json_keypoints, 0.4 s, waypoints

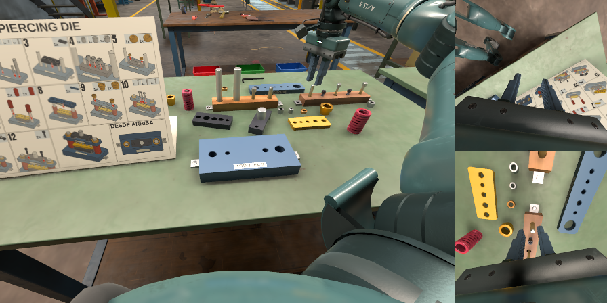R 462 -590 86, -1 0 -100, 99 -10 -1, 25. L 400 151 231, 0 0 -100, 94 35 0, 40. Base. Head -32 43. Camera 100 -44 332, 62 -39 -68, -53 -85 0
{"right": {"points": [462.5, -589.8, 206.0, 439.1, -587.4, 86.2, 483.9, -592.0, 85.9]}, "left": {"points": [399.9, 150.8, 350.8, 427.9, 161.6, 230.8, 371.2, 140.8, 230.9]}, "base": [0.0, 0.0, 0.000], "head": [-0.558, 0.751]}

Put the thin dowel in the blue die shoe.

{"right": {"points": [463.9, -595.6, 186.1, 440.6, -593.2, 66.3, 485.4, -597.9, 66.0]}, "base": [-0.2, 0.0, 0.001]}
